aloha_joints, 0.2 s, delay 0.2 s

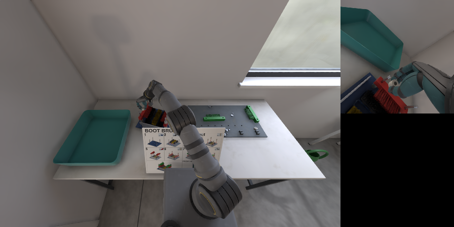R joints -33 55 -13 55 48 54 -71, 552 347 171, 0 0 -100, 25 97 0, 12, tips 13 27 105, 20 52 106, 6 52 105. Torso joints 581. Base. Head 0 50. Camera 17 160 749, 64 0 -77, 0 -100 0
[-0.578, 0.953, -0.227, 0.961, 0.840, 0.939, -1.247, 0.15, 0.013, 0.027, 0.105, 0.020, 0.052, 0.106, 0.006, 0.052, 0.105, 0.581, 0.000, 0.000, 0.000, 0.000, 0.871]

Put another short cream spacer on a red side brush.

[-0.593, 1.090, -0.208, 0.747, 0.817, 1.000, -1.203, 0.00, 0.015, 0.036, 0.103, 0.019, 0.046, 0.105, 0.006, 0.048, 0.104, 0.581, 0.000, 0.000, 0.000, -0.001, 0.871]
